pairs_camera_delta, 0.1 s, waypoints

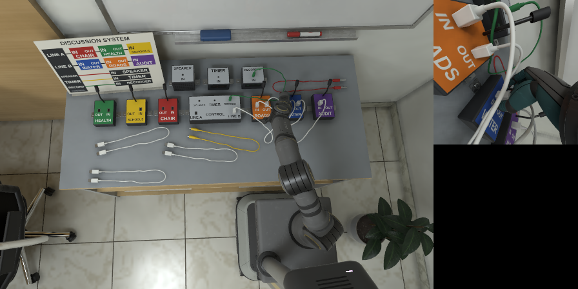R 302 -173 1310, 47 17 86, -1 -98 20, 15, tips 13 20 104, 13 59 105, 5 37 62. Base. Camera 1280, 2 -23 -97

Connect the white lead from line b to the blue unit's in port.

position x=-4 y=-14 z=-45 rotation rx=-0.4 ry=+0.6 rz=-0.2 grip=-1 thumb thumb_x=+0 thumb_y=+0 thumb_z=+0 index index_x=+0 index_y=+0 index_z=+0 middle middle_x=+0 middle_y=+0 middle_z=+1 | base forward=+0 left=-1 turn_left=+0.0
